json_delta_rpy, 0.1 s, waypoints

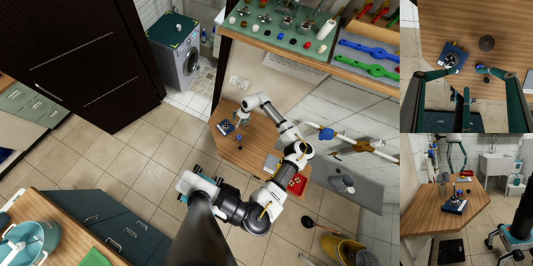R 572 -10 999, 1 0 -100, -45 -90 -1, 59, tips 0 -36 200, 31 18 199, -31 18 200. Base. Camera 28 23 1976, 31 18 -93, 48 -88 0

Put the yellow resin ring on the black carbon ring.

{"arm": {"position": {"x": -10.1, "y": -48.9, "z": -0.8}, "rotation": {"roll": -0.3, "pitch": 0.1, "yaw": 0.3}, "grip": 0.33, "thumb": {"thumb_x": 0.0, "thumb_y": 0.5, "thumb_z": -0.8}, "index": {"index_x": 0.3, "index_y": 0.1, "index_z": 0.0}, "middle": {"middle_x": 0.0, "middle_y": -0.1, "middle_z": 0.1}}, "base": {"forward": 0.0, "left": 0.5, "turn_left": 0.0}}
